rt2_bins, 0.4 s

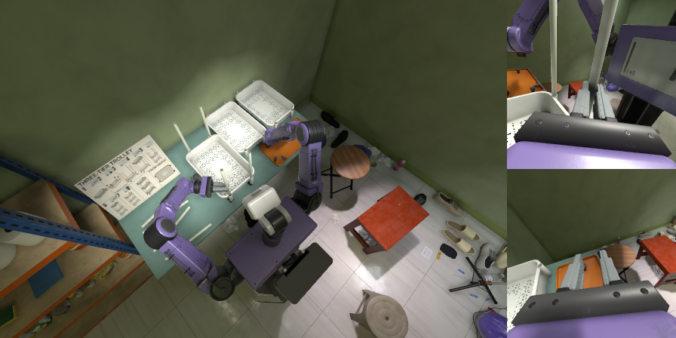R 389 -574 181, -19 -92 -34, -98 20 0, 31. L 384 -27 221, -70 -72 -1, -72 70 0, 13. Base. Camera -21 129 1259, 34 -28 -90, -67 -74 -2

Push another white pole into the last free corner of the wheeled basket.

0 128 128 128 128 128 128 170 128 162 131 128 128 128 255 128 128 128
